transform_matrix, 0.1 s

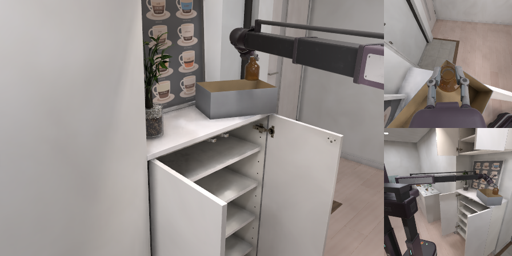R 361 -1025 223, -44 -71 -54, -85 53 0, 27. Camera 634 598 483, 0 -94 -34, -100 0 1
matrix: -0.286 -0.849 -0.445 0.361 -0.458 0.529 -0.714 -1.025 0.841 -0.001 -0.541 0.223; gripper: 0.027

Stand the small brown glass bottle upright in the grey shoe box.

matrix: -0.290 -0.849 -0.442 0.361 -0.464 0.529 -0.711 -1.026 0.837 -0.001 -0.547 0.193; gripper: 0.000
